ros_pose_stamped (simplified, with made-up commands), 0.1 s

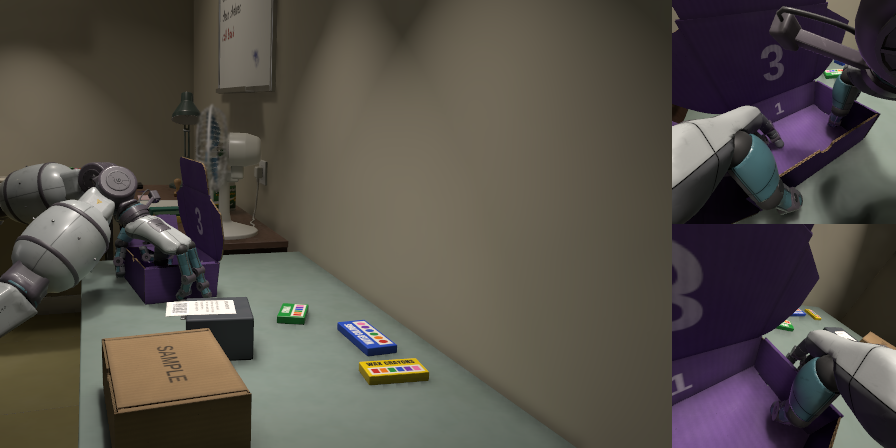R 648 -197 28, 17 -6 -98, 26 -96 11, 50, tips 22 26 153, 30 123 156, 6 70 155. L 650 -16 26, -26 -32 -91, -89 45 10, 52, tips 22 -8 153, 24 -106 154, 8 -54 91. Base. Camera 10 -1364 416, 67 72 -18, 74 -67 4
right_pose: {position: {x: 0.6479, y: -0.1974, z: 0.0275}, orientation: {x: 0.987, y: 0.134, z: 0.082, w: 0.043}}
right_gripper: {position: 0.0503}
right_thumb: {thumb_x: 0.0218, thumb_y: 0.0260, thumb_z: 0.1532}
right_index: {index_x: 0.0297, index_y: 0.1231, index_z: 0.1556}
right_middle: {middle_x: 0.0058, middle_y: 0.0703, middle_z: 0.1547}
left_pose: {position: {x: 0.6496, y: -0.0160, z: 0.0263}, orientation: {x: 0.522, y: -0.827, z: 0.067, w: 0.198}}
left_gripper: {position: 0.0519}
left_thumb: {thumb_x: 0.0221, thumb_y: -0.0078, thumb_z: 0.1534}
left_index: {index_x: 0.0236, index_y: -0.1058, index_z: 0.1543}
left_middle: {middle_x: 0.0084, middle_y: -0.0544, middle_z: 0.0915}
base: {forward: 0.0000, left: 0.0000, turn_left: 0.000}

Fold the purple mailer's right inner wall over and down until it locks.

right_pose: {position: {x: 0.6485, y: -0.1987, z: 0.0256}, orientation: {x: 0.987, y: 0.134, z: 0.081, w: 0.043}}
right_gripper: {position: 0.0463}
right_thumb: {thumb_x: 0.0218, thumb_y: 0.0286, thumb_z: 0.1532}
right_index: {index_x: 0.0303, index_y: 0.1281, index_z: 0.1538}
right_middle: {middle_x: 0.0058, middle_y: 0.0653, middle_z: 0.1547}
left_pose: {position: {x: 0.6472, y: -0.0151, z: 0.0125}, orientation: {x: 0.525, y: -0.823, z: 0.045, w: 0.211}}
left_gripper: {position: 0.0501}
left_thumb: {thumb_x: 0.0216, thumb_y: -0.0092, thumb_z: 0.1535}
left_index: {index_x: 0.0212, index_y: -0.1050, index_z: 0.1545}
left_middle: {middle_x: 0.0084, middle_y: -0.0544, middle_z: 0.0916}
base: {forward: 0.0001, left: 0.0000, turn_left: 0.000}
